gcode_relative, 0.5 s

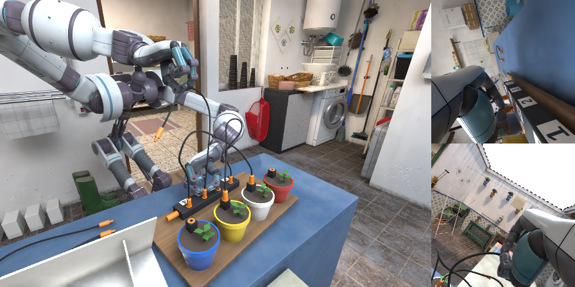R 805 -328 376, 64 -6 -76, 76 -7 64, 0, tips 23 48 135, 28 64 136, 9 55 79. L 841 -320 67, 66 -64 -39, 68 73 -3, 0, tips 24 -44 133, 27 -69 135, 9 -56 79. Base. Camera 1167 -744 455, -51 76 -39, 83 56 0

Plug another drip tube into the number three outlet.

T2 G91 G1 X1.6 Y1.0 Z-7.3 A0.0 B0.0 C0.0 S0.2
